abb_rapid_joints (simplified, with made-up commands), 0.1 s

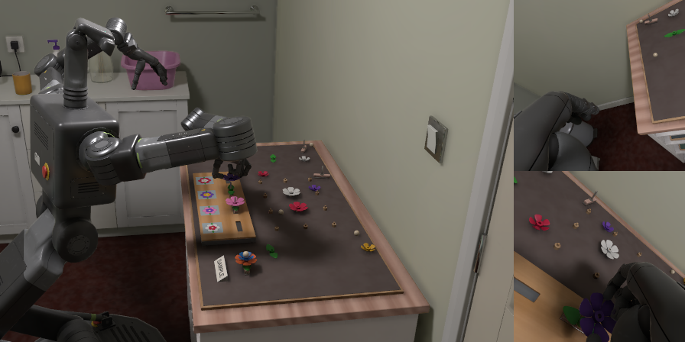R joints 116 39 -107 127 -117 90 -68, 451 -147 82, -1 0 -100, 92 -39 -1, 28, tips 16 17 107, 16 77 107, 6 44 70, -9 40 62, -21 40 56. L joints 118 79 -70 123 -91 94 -137, 401 338 264, 0 0 -100, -100 0 0, 96, tips 15 12 123, 21 -106 124, 4 -106 125, -13 -107 122, -28 -104 102. Torso joints 203. Base. Camera -379 -1551 893, 50 75 -43, 84 -54 2
T_ROB_R: MoveAbsJ [115.7,38.7,-107.4,126.9,-116.6,90.1,-67.8], v10, fine, tool0;
T_ROB_R: g_MoveTo 27.6;
T_ROB_R: Set_thumb [16.0,17.5,106.9];
T_ROB_R: Set_index [16.1,76.6,107.4];
T_ROB_R: Set_middle [6.3,43.7,70.2];
T_ROB_R: Set_ring [-9.5,40.3,62.2];
T_ROB_R: Set_little [-20.9,39.6,56.1];
T_ROB_L: MoveAbsJ [117.8,79.3,-70.2,122.5,-91.1,94.3,-137.4], v10, fine, tool0;
T_ROB_L: g_MoveTo 96.0;
T_ROB_L: Set_thumb [15.1,12.0,123.1];
T_ROB_L: Set_index [21.1,-105.6,124.2];
T_ROB_L: Set_middle [4.0,-106.2,125.3];
T_ROB_L: Set_ring [-12.6,-106.9,121.5];
T_ROB_L: Set_little [-28.2,-104.4,102.2];
Set_torso [203.1];
Set_base [0.0,0.0,0.0];

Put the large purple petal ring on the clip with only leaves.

T_ROB_R: MoveAbsJ [115.2,38.1,-107.9,126.9,-117.5,90.6,-66.7], v30, fine, tool0;
T_ROB_R: g_MoveTo 24.5;
T_ROB_R: Set_thumb [16.0,18.6,105.9];
T_ROB_R: Set_index [16.0,73.6,106.7];
T_ROB_R: Set_middle [6.3,43.6,71.0];
T_ROB_R: Set_ring [-9.5,39.9,62.9];
T_ROB_R: Set_little [-20.6,39.8,56.3];
